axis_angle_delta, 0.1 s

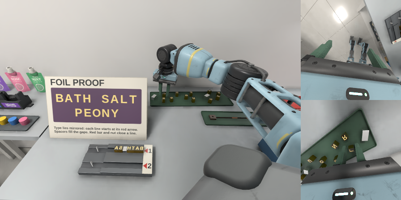R 611 -493 835, 1 1 -100, 86 50 1, 26. L 380 209 1106, -1 0 -100, 0 -100 0, 110. Base. Head -40 38. Camera 203 -56 1250, 60 -51 -61, -64 -76 0

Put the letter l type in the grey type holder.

right position: 0.0 0.0 -0.6; rotation: 0.11 -0.47 0.88 0.1
left position: 0.0 0.0 0.0
base: 0.0 0.0 0.0
head: 0.1 0.0
